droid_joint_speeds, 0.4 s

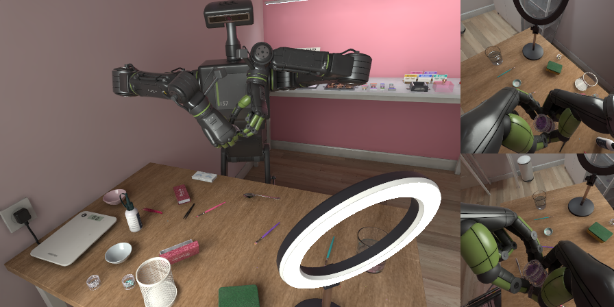R joints 105 23 -98 81 129 -70 29, 439 18 284, -67 17 -72, 65 61 -46, 3, tips 15 28 124, 18 47 123, 6 46 60, -10 44 56, -22 42 50. L joints 103 37 -78 119 -98 87 -35, 440 32 325, 9 -69 -72, -65 -59 48, 31, tips 15 -24 125, 23 -71 125, 6 -70 125, -10 -40 66, -22 -39 60. Torso joints 373. Base. Camera 1202 111 621, -89 -12 -45, -10 99 -8

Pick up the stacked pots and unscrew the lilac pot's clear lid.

[0.00, 0.00, 0.00, 0.00, 0.00, 0.00, 0.00, 1.00, 0.000, 0.000, 0.000, 0.000, 0.000, 0.000, 0.000, 0.000, 0.000, 0.000, 0.000, 0.000, 0.000, 0.000, 0.000, 0.00, 0.00, 0.00, 0.00, 0.00, 0.00, 0.00, 0.76, -0.002, -0.002, 0.000, 0.000, -0.005, 0.001, 0.000, 0.013, 0.003, 0.000, 0.000, 0.000, 0.000, 0.000, 0.000, 0.000, 0.000, 0.000, 0.000]
